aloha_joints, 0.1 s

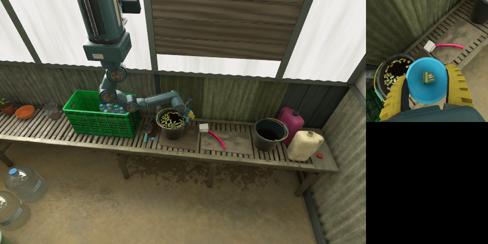R joints 66 -30 60 64 20 -69 -40, 186 -383 383, 46 -26 -85, -50 -87 0, 76. Torso joints 668. Base. Camera -971 -471 1520, 69 7 -72, 11 -99 0
[1.158, -0.516, 1.052, 1.114, 0.344, -1.207, -0.691, 0.82, 0.668, 0.000, 0.000, 0.000]

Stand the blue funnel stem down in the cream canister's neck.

[1.158, -0.515, 1.052, 1.114, 0.345, -1.207, -0.691, 0.69, 0.668, 0.000, -0.006, 0.000]
